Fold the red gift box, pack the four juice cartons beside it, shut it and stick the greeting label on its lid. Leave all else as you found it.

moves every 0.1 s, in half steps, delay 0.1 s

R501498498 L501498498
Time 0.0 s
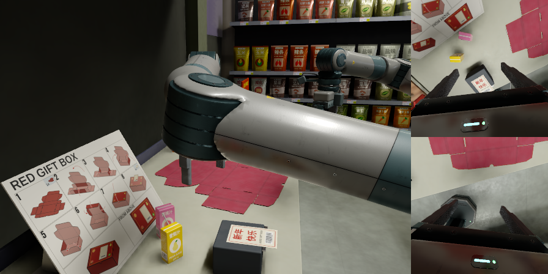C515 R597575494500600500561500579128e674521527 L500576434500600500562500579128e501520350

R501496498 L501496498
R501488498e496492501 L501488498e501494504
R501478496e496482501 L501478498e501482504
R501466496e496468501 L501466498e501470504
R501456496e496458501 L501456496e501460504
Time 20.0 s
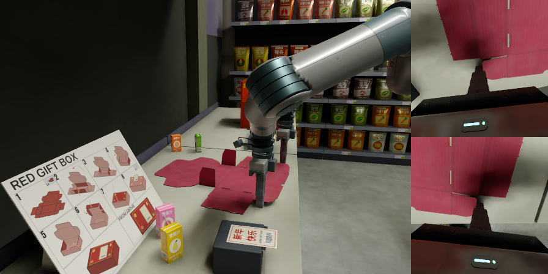C515 R585624574500600500540500592000e633518633 L544624481500600500540500592000e537518406

R495458482 L511454520
R495462484 L516444530
R497474489 L519440539
R499488496 L524446551
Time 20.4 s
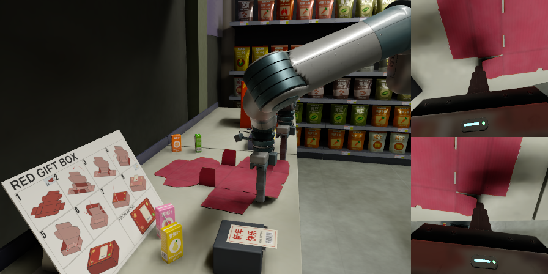C515 R584619573500600501540499592000e631515633 L545618484500600500540501592000e536515408

R501494498 L529458561
L534476571e487504569
L537496576e491516577
L536516578509500497500e499526563
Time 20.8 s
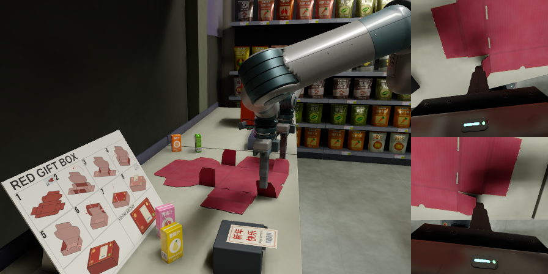C515 R584618572500600500540500592000e631515633 L549611493500600500540500592000e534513415

R501494496 L535536576519500493500
R497478484 L530554564526500489500
R489462469 L524566549526500489500
R481454452 L516558530519500491500
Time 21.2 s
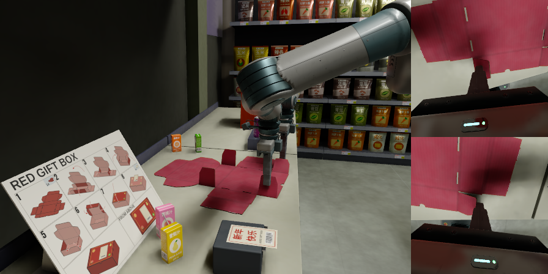C515 R584617572500600500540500592000e631514633 L555616506503600507540492591000e535519423

R475458440 L508540513
R471478430
R467500423
R468524421491500503500
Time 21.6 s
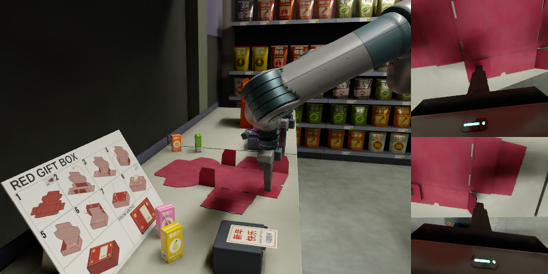C515 R580610563500600500540500592000e624513629 L556622509507599516539483590000e537524421

R467538423483500507500
R472556435476500511500
R478566449475500513500
R489558469481500509500
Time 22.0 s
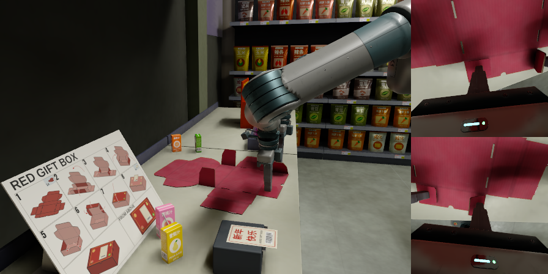C515 R575616550497600493540508591000e619520623 L556622509507598516539483590000e537524421

R496540486
R499520496495500503500
R501504503500500500500 L501506496
R507474517509500497500 L495476482491500503500
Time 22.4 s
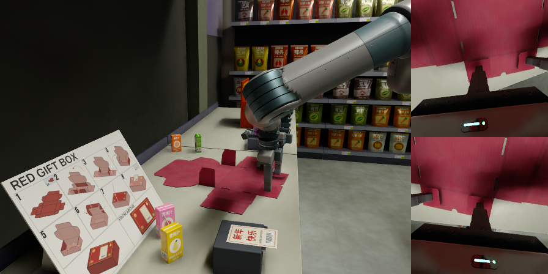C515 R573623546493599485540517590000e622525622 L556622509507599516539483590000e537524421

R517442539519500491500 L485444462481500509500e479454508
R529426568524500489500 L471426432476500511500e475436492
R538434592524500489500 L461432410476500511500e480434471
R538462608517500493500 L447460400483500507500e492448445
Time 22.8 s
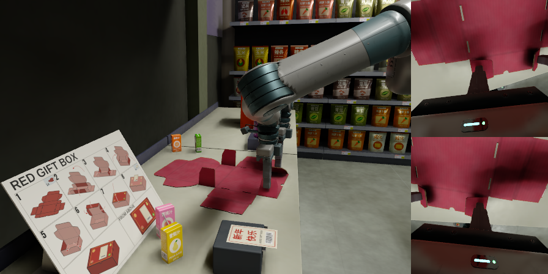C515 R574616552497600492540508591000e621520624 L554616505503600508540491591000e535519421

R524484617 L434484402
R505500619 L415500415495500503500
R486506619503500499500 L401506429
R473508619e533472529 L393508439
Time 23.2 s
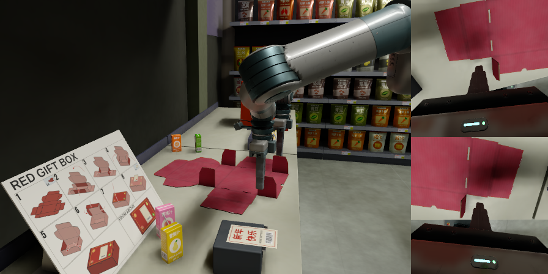C515 R579612570500600500540501592000e628513632 L543612489500600501540499592000e534511410

R467506620 L390508443
R465506619 L389506445500500500500
R466510615 L393510446e501484484
R471530600 L408530452
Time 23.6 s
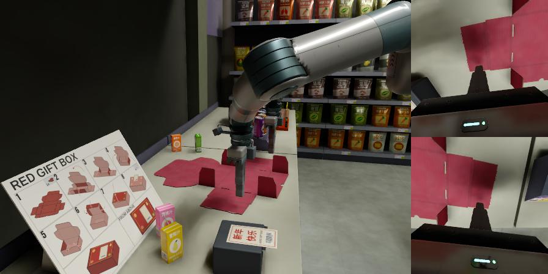C515 R574613590500600500540500592000e634508637 L525614479500600500540500592000e535508403

R478548579 L428548463
R487544548 L457546476
R495526524
hold
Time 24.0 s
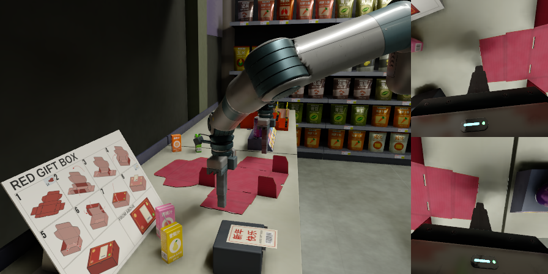C515 R569620604501600500540500592000e636510637 L512620472501600500540500592000e536509402

hold
L503498499
hold
R501504498 L500504500
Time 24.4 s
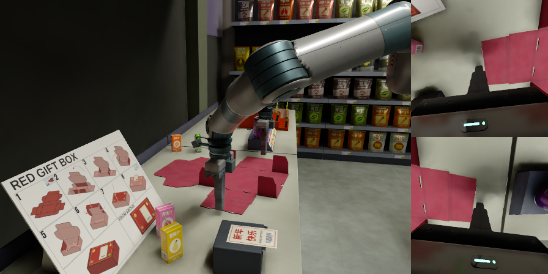C515 R569621606500600500540500592000e636510637 L511621472500600500540500592000e536510402

R499514496 L497514501
R498520493 L497520501
R500520494 L499518502
R499514491 L503512505
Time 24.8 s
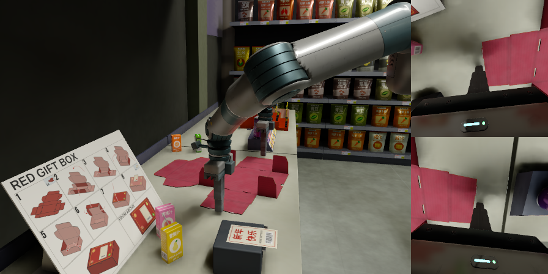C515 R569623605500600500540500592000e635511637 L510623472500600500540500592000e536511403

R498506487 L507506511
R494498486 L508500513
R495492488 L508494513
R497482489 L507482511
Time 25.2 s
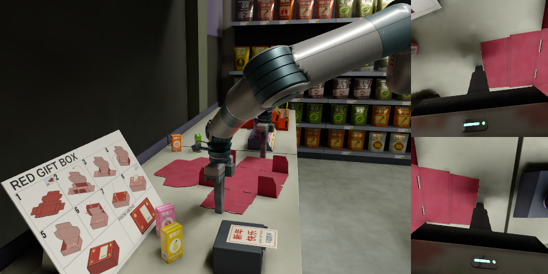C515 R568625603500600500540500592000e634513635 L511625473500600500540500592000e536512405

R496464486 L507464513
R493450481 L509450518
R491442474 L513442525
R487444467 L517444533
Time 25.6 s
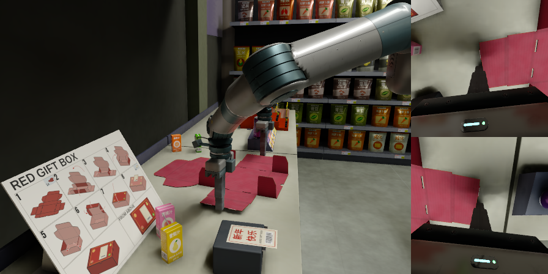C515 R568620603501600502540498592000e633511636 L511621474499600499540501592000e535510404

R485448460 L519448539e488476517
L516466530
R499498491 L506496508
R511524518 L493522481
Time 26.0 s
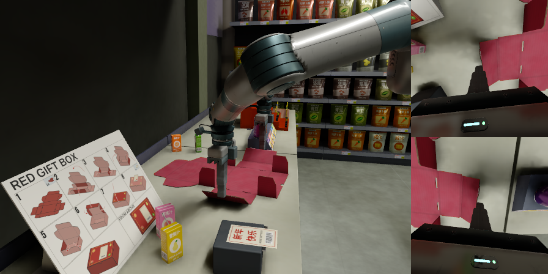C515 R566612599501600502540498592000e632507636 L513612478499600499540501592000e534506406

R520534538 L485532462
R516508530 L489508469
R505464506 L500464494
R486438458 L525428527500504500500
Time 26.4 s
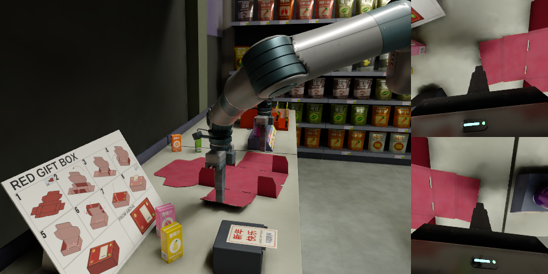C515 R568616603500600501540499592000e635508637 L511616474500600500540500592000e535507403

R462440406e438480470 L554410557500508500500e483460522
R444464370500500500540e406496446 L573422567500526500500
R433486351500500500540 L580450560500552500500
R431502344500500500540 L580476546500576500500
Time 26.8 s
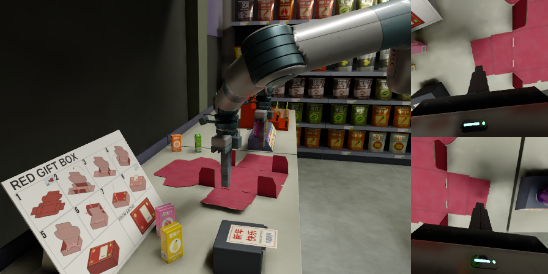C515 R563607592500600500540500592015e628505635 L518603481500600500545500589000e533502404

R430510342500500500540 L580490540500590500500
R432514343500500500540 L579496535500596500540e489496543
R431516344500500500540 L577498535498596499540e488494546
R436534356499500502533 L577498536498596499540e487492548
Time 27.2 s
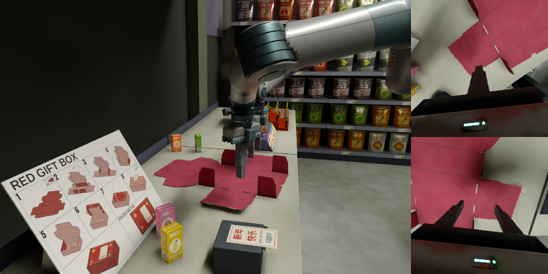C515 R551608566500600501540499592095e609509619 L530600488499600500580500559000e532500409

R446564378 L575498536500596500540e489494549
R462580413 L577498536500596500534e490494553
R481574452 L577498536501596498500e490494558
R493556483 L571516533500586500500
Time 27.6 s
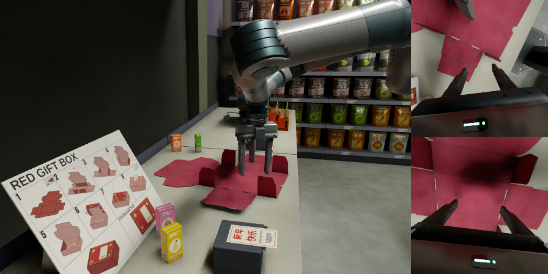C515 R541617544501600500540499592128e597517600 L542600494499600500600501508074e530499417

R500544500 L558550529500572500500
R501530503 L542562519498550499500
R504518501 L522546511
L509522505
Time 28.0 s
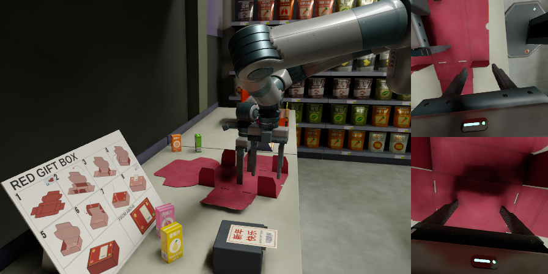C515 R539624542500600500540500592127e596522595 L553606499500600500593500464074e529502426

hold
hold
hold
hold
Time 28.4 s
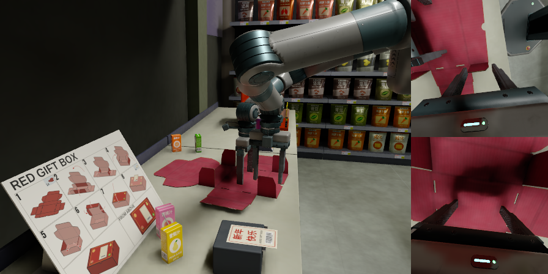C515 R539624542500600500540500592127e596522595 L554609500500600500592500460074e529504428

hold
R504526501 L493506502
R504534501 L484510505
L481510507
L476502509
L469486513
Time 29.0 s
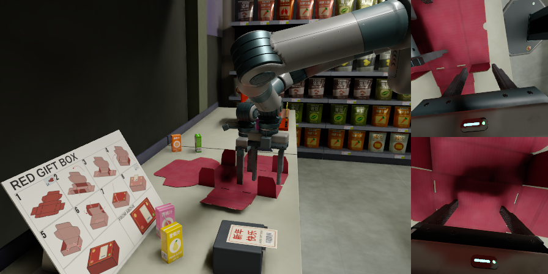C515 R539624542500600500540500592127e596522595 L552610500500600500592500460074e529504428

L456474520
L444470525502500501500
R506536502 L435476528e494474513
L428486528
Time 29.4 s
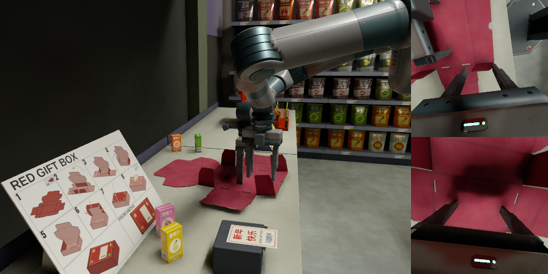C515 R539624542499600500541500591127e596522594 L547607502501600499592499460076e529502429

R497502501500500500500 L497502501500500500500
hold
hold
hold
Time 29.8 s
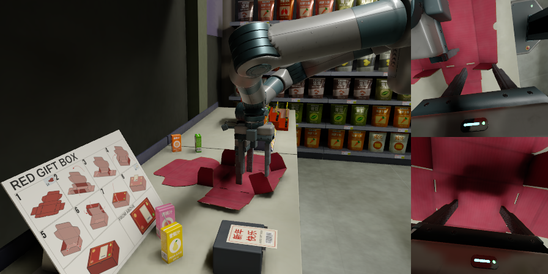C515 R538624542500600500541500591128e596522594 L544606504504600498591496460075e528500430

hold
hold
hold
hold
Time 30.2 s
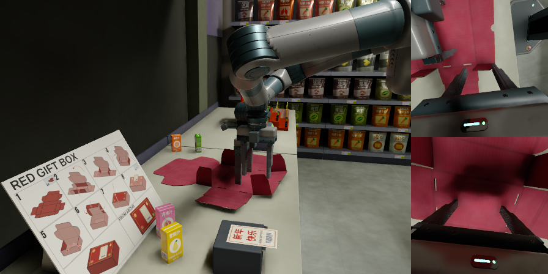C515 R538624542499600500541500591128e596522595 L544606504502600499592498460074e528500430

R506508502 L506504494501504504540
R506514502 L510510488502508507540
R506522502 L509512490502508507539
R506526502 L503510497
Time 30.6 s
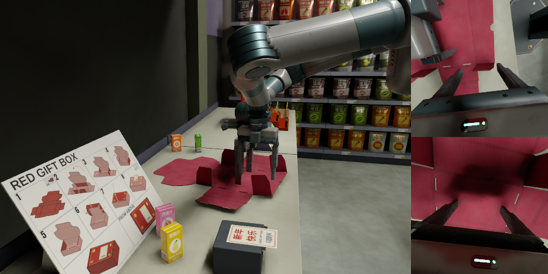C515 R538624542499600500541500591128e596522595 L545607503500600500591500458114e529501429

R506528502 L495506503
L487502508
L477494514
L467486517
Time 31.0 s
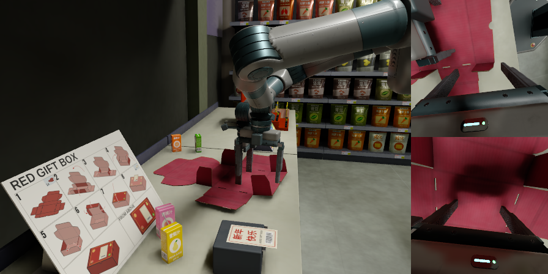C515 R538624542499600500541500591128e596522594 L545608502499600500590502456127e529501429

L461482519
L459484519
L470490516
hold
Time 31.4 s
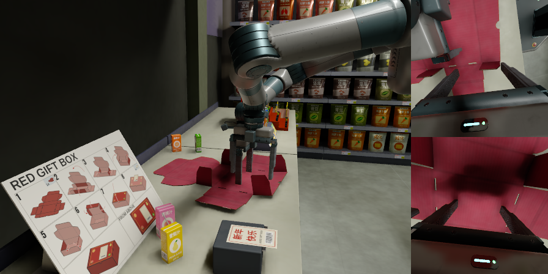C515 R538624542499600500541500591128e596522594 L539606505499600500590501456127e528500431

hold
hold
hold
R506530502 L532504485
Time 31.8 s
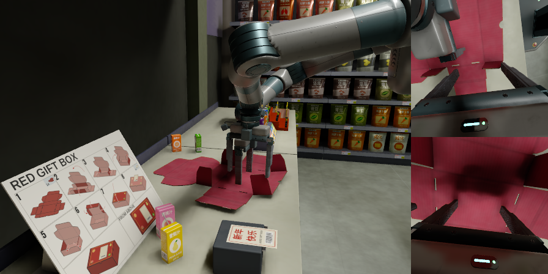C515 R538624542499600500541500591128e596522594 L537605506499600500590501456128e528499431

R506532502 L560508470502500501460
L562512469500500500460
L535512482500500500460
L512512495500500500479
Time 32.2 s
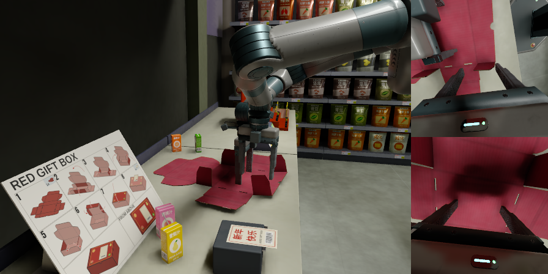C515 R538624542499600500541500591128e596522594 L545606503498600501590502456086e529501428

L499510502
L492506506
L485500508
L471492514e496486511
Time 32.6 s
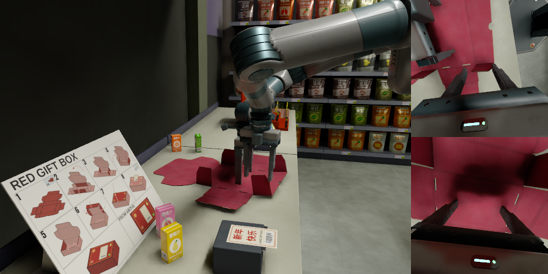C515 R538624542499600500541500591128e596522594 L546608502499600500590501456075e529502428

L458486520
L446486525
L441492528
L437500528
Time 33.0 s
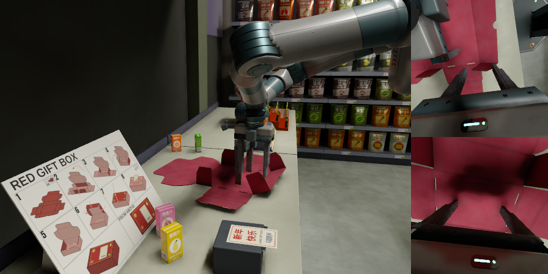C515 R538624542499600500541500591128e596522594 L540605505500600500590499456076e528500430

L436508530
L437518528
L439526527
L445536523
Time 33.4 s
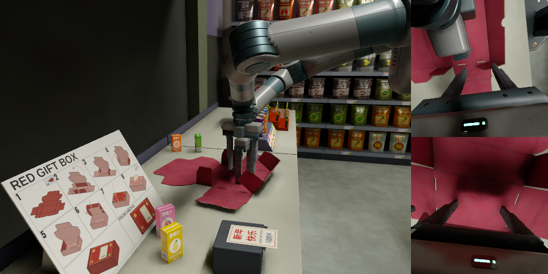C515 R538624542499600500541500591128e596522594 L531604510501600500590499456074e528499434

L452540521
L467536513
L484524505e501506509
L494488500
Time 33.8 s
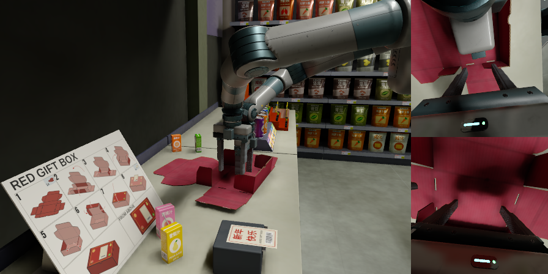C515 R538624542500600500541500591128e596522594 L523607514500600500590500456072e528501438

L491454501499500502540
L462448515497500495540
L429458532492500485540
L414480542490500478514
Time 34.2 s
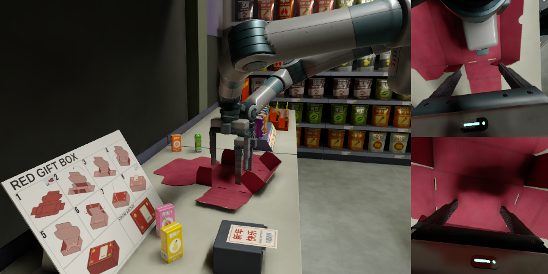C515 R538624542499600500541500591128e596522594 L520601515501600499590499456124e528497438

L410490545489500476500
L432514535493500481500
L460544521
L483552507499500497500
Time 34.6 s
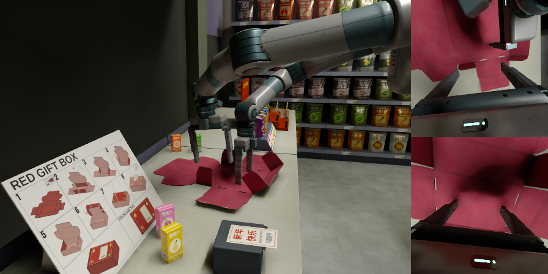C515 R538624542500600500541500591128e596522594 L506600522514599493589484457127e530501453

L494538500e509522524
hold
hold
hold
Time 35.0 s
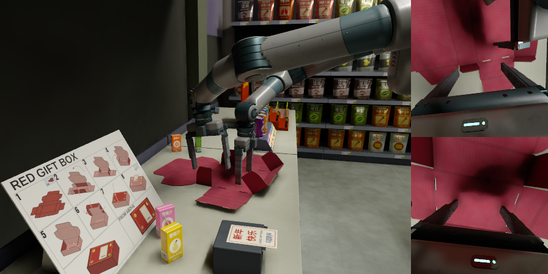C515 R538624542499600500541500591128e596522594 L505606522515599493589484457127e532505458

hold
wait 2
L498504499
hold
L498504499
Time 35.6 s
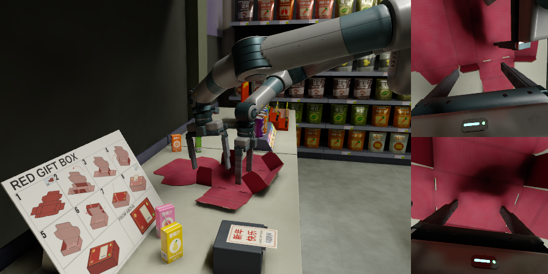C515 R538624542499600500541500591128e596522594 L505606522514599493589484457127e532505458

hold
hold
L505506497
L510510495
L515510492
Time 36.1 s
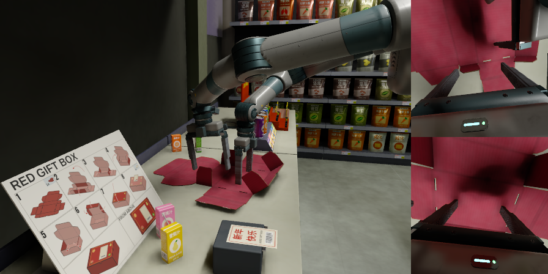C515 R538624542500600500541500591128e596522594 L505607522514599493589484457127e532506458

L520502489
L531488482
L548478475
L565476468
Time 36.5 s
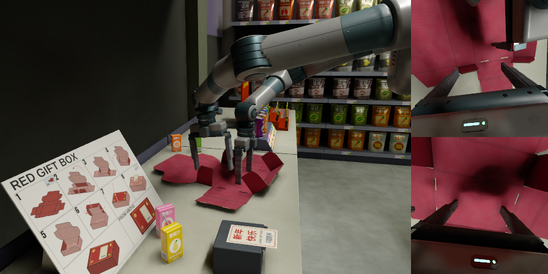C515 R538624542500600500541500591128e596522594 L508606520513599494589486457128e531505455

L573484462e490480453
L580496460e493488456
L580510458e496500465
L580526460e500510466
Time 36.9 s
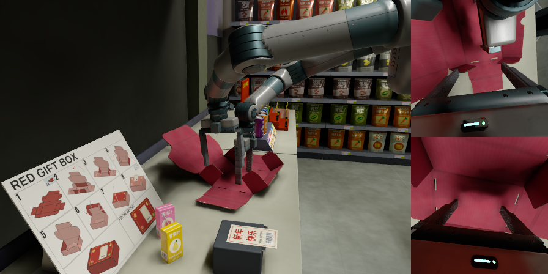C515 R538624542499600500541500591128e596522594 L518601516510599495589488457128e529499445

L575540461
L561550465499502497500
L546554473503502505500
L516546488503502509500
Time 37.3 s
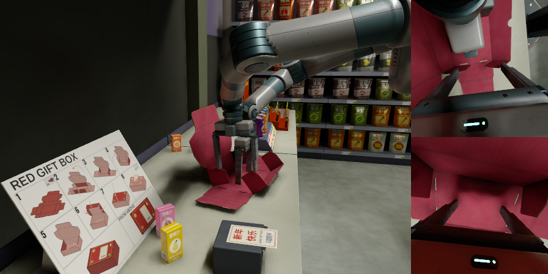C515 R538624542499600500541500591128e596522594 L529603510507600497590492456127e528499438

L487538500503500509500
L465536512508500515500
L453536517509500519500
L462542509
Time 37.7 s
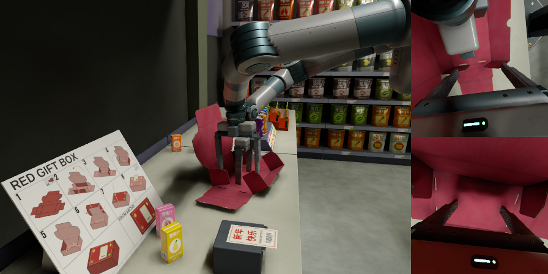C515 R538624542499600500541500591128e596522593 L529603511506600497590493456128e528499437

L475550500506500514476
L488554492
L497556489503500509464
L502556486502500507500
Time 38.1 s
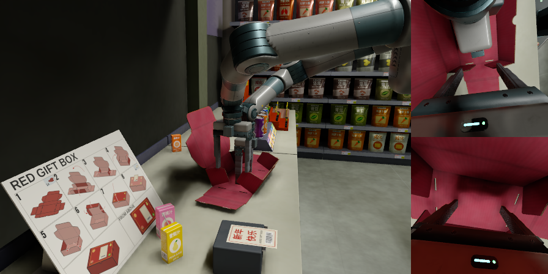C515 R538624542499600500541500591128e596522593 L524604513502600500590499456086e528499438

L504550487501500504483
L507554485
L505548489499500502485
hold
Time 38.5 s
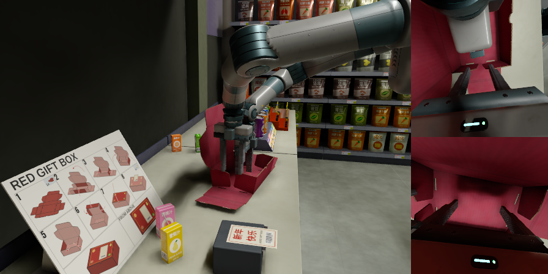C515 R538624542499600500541500591128e596522594 L524607513499600501590501456041e528500437

L505534491
hold
hold
R506494502
R507454504500500500460 L505534491
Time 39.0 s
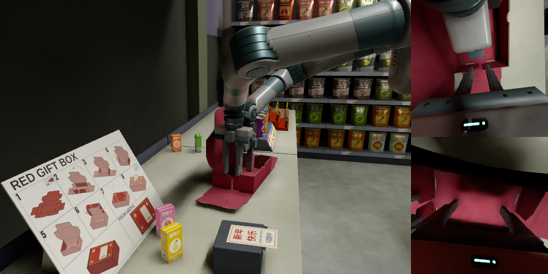C515 R538624542499600500541500591128e596522594 L524608513498600501590502456036e529501437

R519410525500502500460 L504534493
R528376551500504500460 L502534492
R544384581500506500460
R553408605499504497460
